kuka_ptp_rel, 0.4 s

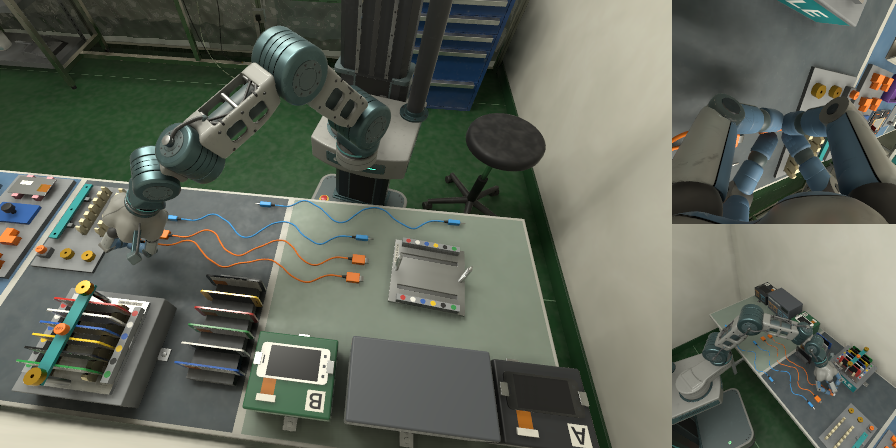R joints -21 49 34 83 27 30 55, 642 -327 76, 22 -56 -80, -30 -82 49, 4, tips 0 -13 152, 8 0 151, 0 10 151, -23 0 157. Torso joints 518. Base. Camera 822 217 689, -51 -18 -84, -34 94 0

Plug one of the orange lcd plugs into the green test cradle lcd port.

PTP_REL {A1 4.77, A2 -10.88, A3 9.26, A4 -9.07, A5 13.91, A6 2.95, A7 -15.82}
GRIP(0.0)
SET_index({index_x -1.1, index_y 0.0, index_z -1.1})
SET_middle({middle_x 0.0, middle_y -1.2, middle_z -1.1})
SET_ring({ring_x 1.5, ring_y 0.0, ring_z -0.5})
